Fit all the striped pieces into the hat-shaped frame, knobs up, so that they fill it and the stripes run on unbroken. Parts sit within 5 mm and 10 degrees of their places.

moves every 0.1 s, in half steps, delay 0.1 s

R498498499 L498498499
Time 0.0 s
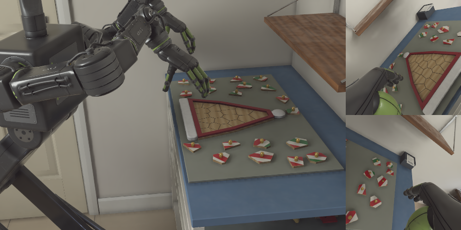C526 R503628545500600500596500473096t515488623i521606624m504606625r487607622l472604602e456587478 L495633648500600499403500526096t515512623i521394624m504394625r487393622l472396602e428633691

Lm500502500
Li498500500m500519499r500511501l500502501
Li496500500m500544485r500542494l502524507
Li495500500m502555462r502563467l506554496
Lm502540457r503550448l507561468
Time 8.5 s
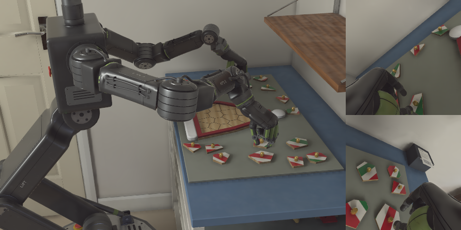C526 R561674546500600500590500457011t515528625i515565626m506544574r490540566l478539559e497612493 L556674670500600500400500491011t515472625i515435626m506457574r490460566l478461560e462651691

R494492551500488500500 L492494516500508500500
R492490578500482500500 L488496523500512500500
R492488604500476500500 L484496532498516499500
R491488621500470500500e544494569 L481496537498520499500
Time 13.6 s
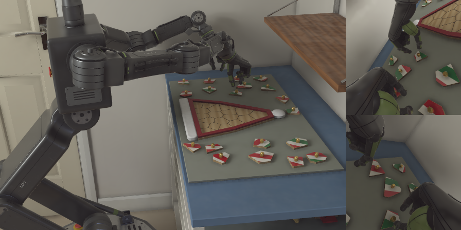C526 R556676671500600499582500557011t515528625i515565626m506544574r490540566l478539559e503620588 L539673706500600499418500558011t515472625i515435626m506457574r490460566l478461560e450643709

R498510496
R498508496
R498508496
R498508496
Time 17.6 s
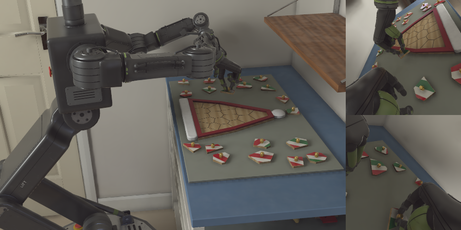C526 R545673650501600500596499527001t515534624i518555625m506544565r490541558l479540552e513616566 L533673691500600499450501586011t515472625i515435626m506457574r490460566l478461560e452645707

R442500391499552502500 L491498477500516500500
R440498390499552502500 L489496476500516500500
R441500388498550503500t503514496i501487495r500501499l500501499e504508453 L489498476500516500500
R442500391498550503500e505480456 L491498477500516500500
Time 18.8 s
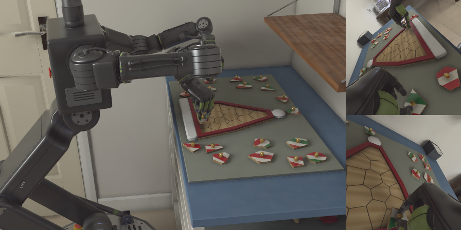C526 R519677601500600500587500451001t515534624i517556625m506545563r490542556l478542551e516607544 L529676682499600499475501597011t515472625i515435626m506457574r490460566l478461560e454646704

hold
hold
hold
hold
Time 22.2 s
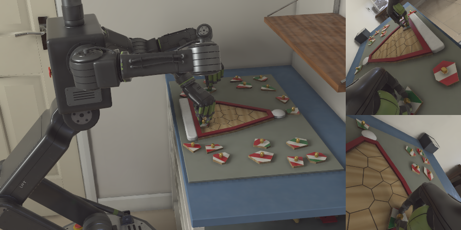C526 R519681602500600500582500442005t515532624i516558625m506545563r490542556l478542551e516607548 L529683682499600499474501597002t515467625i516441626m506457574r490460566l478461560e453649703

R506456494500498500500t500497500i499507500m500499507r500499503 Lt501495498i501506498m500500499r500500499l501500499
R516468489500496500500m500500505r500499507l501498506 Lt501489496i502511495m500500497r500500497l501500497
R534482481500494500500m500500503l501499503 Lt501485495i502514494
R551494473500490500500m500500502 L499492497m500500497r500500497l501500497
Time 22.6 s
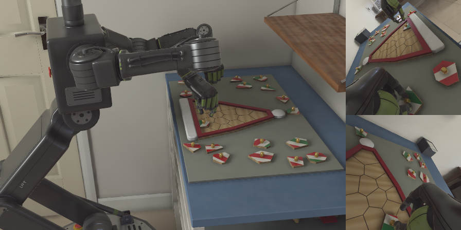C526 R522673601500600500583500444012t515528624i516566626m506544569r490541562l478540555e516602545 L529683682500600499474501597001t515466624i516443625m506456572r490460564l479461558e453649703

R563498465500486500500m500500502r500500502l500500502 L499468497t502485495m500500497r500500497l501500497
R572498463501484498500m500500502r500500502e494488446 L499444494m500500497r500500497
R573498461501484498500m500500502r500500502e492488450 L500448486500494500500m500500497r500500497l500500498
R574498462501486498500m500500502l500500502 L504464472500484500500m500500497r500500497l500500498
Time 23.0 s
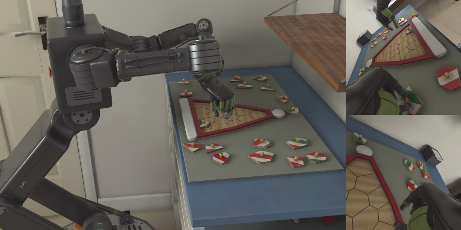C526 R534673595500600499587500451012t515528624i516566626m506544570r490541564l478540557e515600535 L529678681500600499474501597000t515465624i516443625m506456569r491460561l480461555e454647704

R573498461500486500500m500500502 L512484444502470501500
R574496462500484500500m500500502 L520494418502456501500m500500497r499499498l500499498
R575498461501484498500 L523500394500444500500
R574498462501484498500m500500501e492500469 L525498383500436500500m500500497
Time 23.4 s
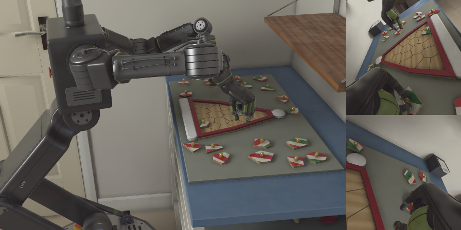C526 R552673586499600499593500463012t515528624i516566626m507544573r490541566l478539559e513600525 L532673668499600500450500587001t515465624i516443625m506456566r490460558l479460552e454650702

R574498462501484498500e494500477 L527498377500434500500m500499498r500499499l500499499
R573496464501484498500 L527498377500434500500
R572498463500486500500 L527500377500434500500
R573498464500486500500 L529500378500432500500r500499499l500499499
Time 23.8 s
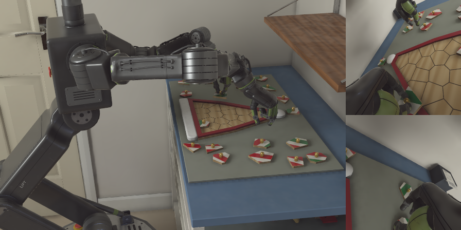C526 R569673578499600500597500474012t515528624i516566626m507544574r490541566l478540559e511601519 L538673641499600500416500554001t515465624i516443625m507455563r490459557l478459551e458656692

R574498462501484498500 L529500378500432500500
R572498463501484498500 L526498381501432498500
R566498468499486497500 L524498392501438498500
R554498475499488497500e506508513 L521498409501448498500e542472406
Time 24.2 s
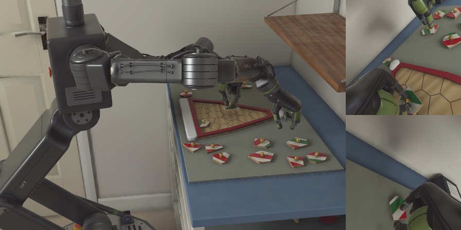C526 R585673569499600500599501485012t515528624i516566626m507544574r490541566l478540559e511603517 L544673615500600499400500508001t515465624i516443625m507455563r490458556l478458551e469658670

R537504483501492498500 L513504435500462500500e535464442
R523508491501496498500 L507510464500478500500e523472472
R508514498498498499500 L501518487500490500500e510486492
R500514500 L499520497e502494504
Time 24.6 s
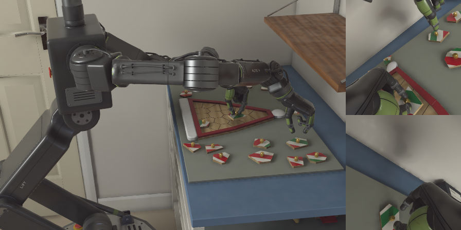C526 R593675566500600500600500491012t515528624i516566626m507544574r490541566l478540559e512605519 L547675603500600500401500484001t515465624i516443625m507455563r490458556l478458551e476652656

R496510502 L498514503e501500506
hold
hold
hold
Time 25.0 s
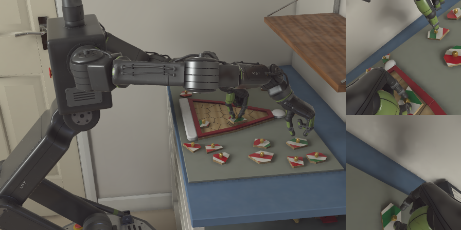C526 R593677566500600499600500491012t515528624i516566626m507544574r490541566l478540559e512607520 L547678603500600500401500483001t515465624i516443625m507455563r490458556l478458551e476652657

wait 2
L498498503
R497496505 L497498505
L498498503
hold
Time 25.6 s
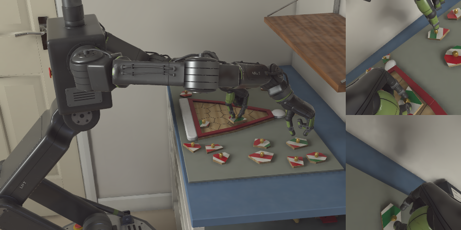C526 R593677566500600499600500491012t515528624i516566626m507544574r490541566l478540559e512607520 L547678603500600500401500483001t515465624i516443625m507455563r490458556l478458551e476652657

hold
R497498501 L497498501500498500500t503486495r500499500
R497502501 L497498501500492500500e504490498
R498506499 L497498501500486500500e509482497
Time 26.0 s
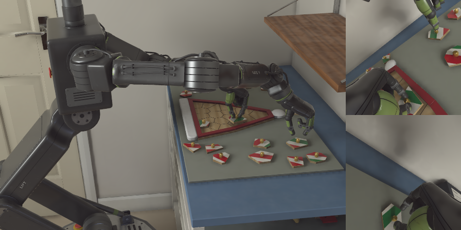C526 R593677566500600499600500491012t515528624i516566626m507544574r490541566l478540559e512607520 L547678603500600500402500483001t515465624i516443625m507455563r490458556l478458551e476652657

R498508499 L497500501501486498500e510482499
R497510501 L497504501
R497510501 L499504502e506490506
R497508501 L499504502e505490508
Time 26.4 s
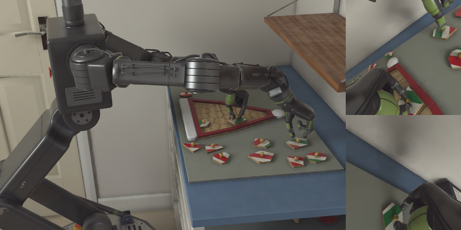C526 R593679566500600499600500491012t515528624i516566626m507544574r490541566l478540559e512608520 L547679603501600500403501475001t515465624i516443625m507455563r490457556l478458551e477649657

R497508501 L499504502e506490506
R496508502 L497504498e505490503
R497510501 L495502497e503492502
R499506502 L497500498e503490502
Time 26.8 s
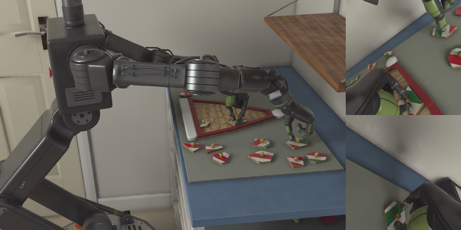C526 R593682566500600499600500491012t515528624i516566626m507544574r490541566l478540559e513609521 L547680603501600500403501475001t515465624i516443625m507455563r490457556l478458551e478647659

R497504501 Le505490503
hold
hold
hold
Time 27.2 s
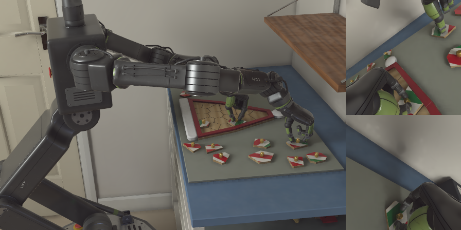C526 R593683566500600500600500491012t515528624i516566626m507544574r490541566l478540559e513610521 L547681602501600500403501475001t515465624i516443625m507455563r490457556l478458551e479645660

Ri499499500
hold
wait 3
R497496501t500504500i501494500 L499500502t501491498i501508498
Lt500499500i500501500e502492504
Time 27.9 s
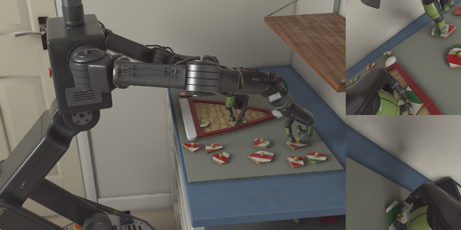C526 R593683566500600499600500491012t515528624i515565626m507544574r490541566l478540559e513610521 L547681602501600500403501475001t515465624i516443625m507455563r490457556l478458551e479645660

Rt500504500i501494500 L497500501t500502500i500498500
Rt500504500i501494500 L497496501t500503500i499496500
Rt500504500i501494500 L497478501t500506499i499492499m500500502r500501501l500501501e508480505
Rt500502500i501494500 L498458503t500506500i499492500m500499504r500502504e517460511
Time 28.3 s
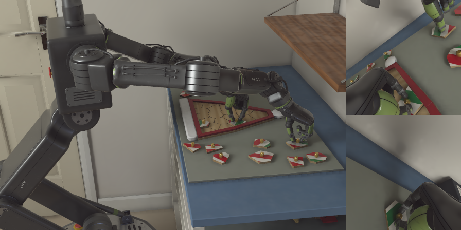C526 R593683566500600499600500491003t515533624i516558626m507544574r490541566l478540559e513610521 L547681602500600500403500475006t515468624i516440626m507455563r490457556l478458551e480644660

Rt500503499i500495498 L500458512500498500500t500503500i499495500m500501507l501502505e515456517
Rt501509497i501490496m500500498r500500498l501500498 L502468523499496502500m500500504r500501507l501501504e508470517
Rt501515495i502486494m500500497r500500497 L506482542499494502500m500502505l501501506e498490525
R499492502m500500497l501500497 L510492561498490499500i500501500m500501504r500500504e494496534
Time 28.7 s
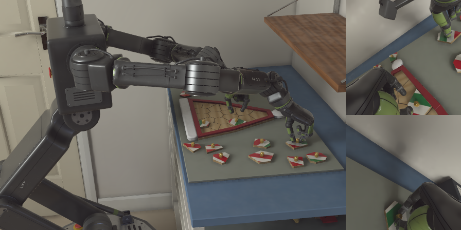C526 R593683566500600499600500491002t515533624i516556626m507544573r490541565l479540558e513610521 L548673605500600500404500473013t515473624i515434625m507456569r490459562l479460555e482637663

R499466502t502515495i503486494m500500497r500500497 L514498578500486500500l500501503
R498442503500498500500t502513496i502488495m500500497r500500497l501500498 L517496587500484500500m499500502r500500502
R490444508500492500500t501508498i501492498m500500497l500500498 L517496592500484500500l500500501
R482462517500482500500t501506498i500493498m500500497r500500497l500500498 L515498591501484498500
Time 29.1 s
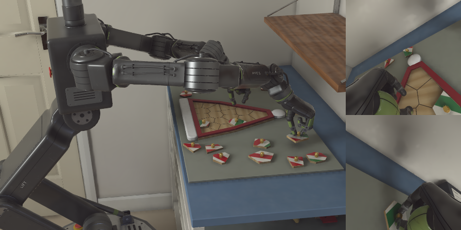C526 R593676566500600499600500492001t515534624i516556625m507544569r490540561l479540555e512607520 L552673622500600499407500463012t515472624i515434626m506457573r490459566l479461559e480636672

R472480532500466500500i501493498m500500497l500500498 L517498592501484498500m500499501
R461492546500450500500r500501498l500501498 L518498590500484500500
R449498560500438500500e494502484 L517498592500484500500
R443498566502430501500e497500491 L517498592500484500500
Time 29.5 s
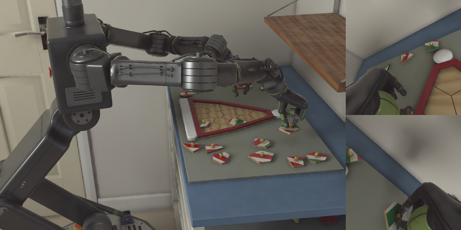C526 R586673574500600499598500521002t515533624i516556626m507544566r490541558l479540553e511605516 L556673641500600500412500452012t515472624i515434626m506456574r490459566l479461559e477636681

R441496569502426501500 L515498591500484500500
R441496569500424500500t501509498i501492497r499501499 L516498589501486498500
R440498571500424500500t502510498i502490497m500501498l500501499 L518496590501486498500
R441498569500424500500t502512497i502489496r500501498 L516498589500484500500
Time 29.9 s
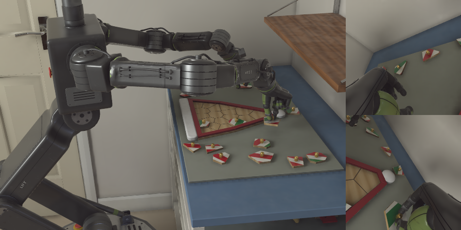C526 R574673589500600499572500569002t515533624i516556626m507544565r490542558l479541553e510606514 L560673661500600500418500443012t515472624i515434626m506456574r490459566l479461559e474635687

R443496570502424501500t502513496i502487495l500501499 L516498589500484500500
R444498569502426501500m500500499r500501499 L515498588501484498500
R445498562501432498500t502514496i503486495e512524544 L515498581501486498500
R454498553501442498500t501512497i502488496e511518545 L512498570500488500500
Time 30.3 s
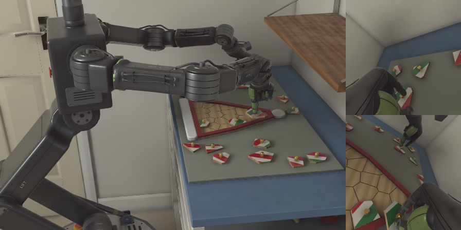C526 R562673604500600500526500597002t515534624i516556626m507545563r490543556l478542551e512613520 L564673680500600500425500434012t515472624i515434626m506456574r490459566l479461559e473633691

R466504538500458500500t501507498i501493497e511516543 L509504549500492500500
R479514522500474500500t501506498i500493497 L503512528501494498500
R490520508500488500500m500500501r500500501l501499501 L501514510
R496524500i501493498 L499514502
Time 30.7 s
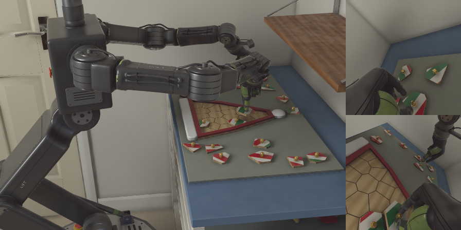C526 R556675611500600500499500600002t515533624i516556625m507545563r490543556l478542551e514616528 L566675689500600500429500429012t515472624i515434626m506456574r490459566l479461559e473632691

R498518499m500499502 L498510499
hold
hold
hold
hold
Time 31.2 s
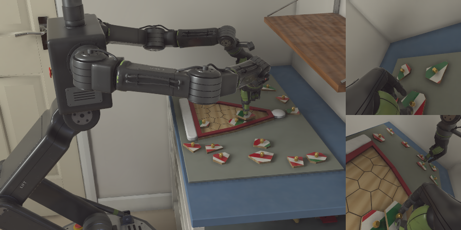C526 R556678611500600500498500600002t515534624i516557626m507544565r490543557l479541552e514618529 L567677689501600500429501429012t515472624i515434626m506456574r490459566l479461559e473633691

L497498498
R499498497 L498498496
hold
R498498496 L497496498
hold
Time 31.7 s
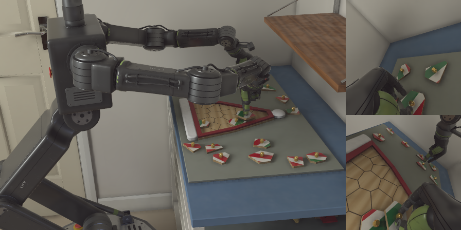C526 R557678611500600500499500600002t515534624i516557626m507544565r490543557l479541552e514618529 L567677689501600500429501429012t515472624i515434626m506456574r490459566l479461559e473633691

hold
R499496502
R502498504 L497500501
R503498507501502498500 L497504501
R505500508 L497506501
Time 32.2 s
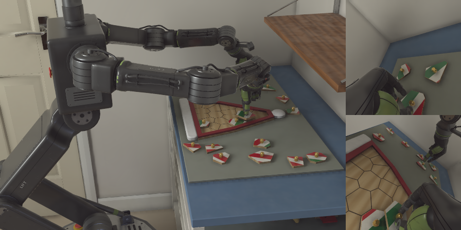C526 R557678611500600500499500600002t515534624i516557626m507544565r490543557l479541552e514618529 L566677689501600500429501429012t515472624i515434626m506456574r490459566l479461559e473633691

R504500505500502500500 L497506501
R501502503 L498506499
R497504501 L498506499
R497506498 L498506499
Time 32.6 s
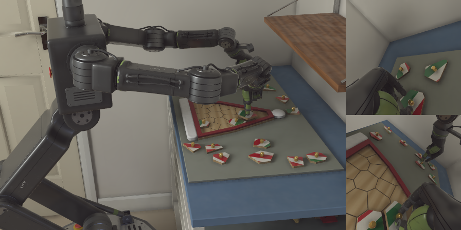C526 R558679612500600500500500600002t515534624i516557626m507544565r490543557l479541552e514619530 L566679689501600500429501429012t515472624i515434626m506456574r490459566l479461559e473634691

R498504499 L498506499
R498504499 L498506499
R497504498 L498508499
R496504495 L497508501
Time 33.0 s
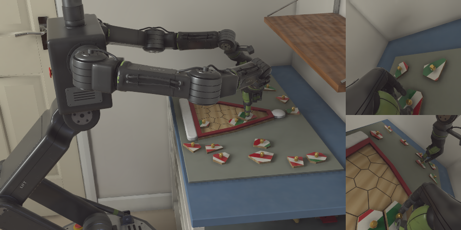C526 R558680612500600500500500600002t515534624i516557626m507544565r490543557l479541552e514620530 L567681689501600500429501429012t515472624i515434626m506456574r490459566l479461559e473635690

R498502496 L497506501
L497504501
R498500499
hold
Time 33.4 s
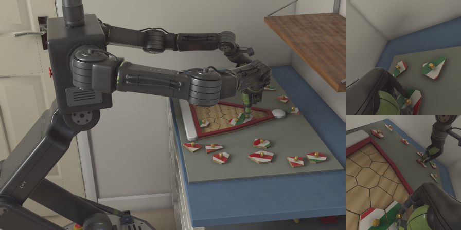C526 R558681611500600500500500600002t515534624i516557626m507544565r490543557l479541552e514620530 L567683689501600500429501429012t515472624i515434626m506456574r490459566l479461559e472636690

hold
Rt501506498i501494498 Lt500497500i500504500
R498500499t500502499i500497499 Lt500496500i500506500
Rt500499500i500501500 Lt500496500i501506500
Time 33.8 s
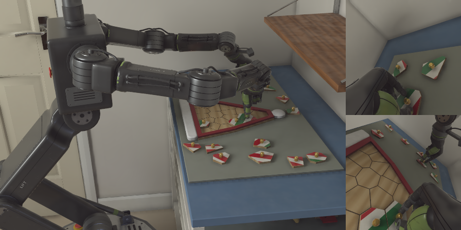C526 R558681611500600500500500600002t515533624i516557626m507544565r490543557l479541552e514621530 L567683689501600500429501429011t515472624i515435626m506456574r490459566l479461559e472636690

R497494501t500497500i500503500 Lt500496500i501506500
R498474499t500496500i499505500 Lt500496500i501506500
R498452499t500493500i499509500m500500502r500500502l500499502 Lt500496500i501506500
R494452494500498500500t500497500i499507500m500501504l500499504e500474493 Lt500498500i500504499
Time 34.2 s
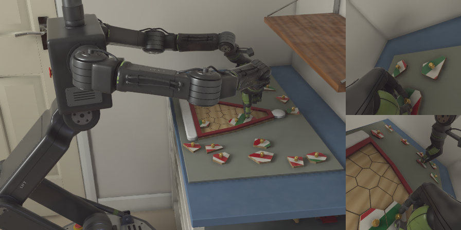C526 R558680612500600500500500600006t515530624i516559626m507544565r490543557l479541552e514620530 L567683689501600500429501429003t515467624i516442626m506456574r490459566l479461559e472636690

R487466487500496500500m500500504r500497504l500499503e500476488 L496494500t501493498i501508497m500500498r500500498l500500499
R480482473500492500500t500501500m499501504r500499503e495490475 L498472499t501487495i502513494m500500497r500500497l501500497e505484503
R470494462500486500500m499500502l500500502 L498448496500502500500t502485495i503514494m500500497
R465496451500482500500m500500502r500500502 L496444488500508500500t502485495i503515495m500500497r500500497l501499497
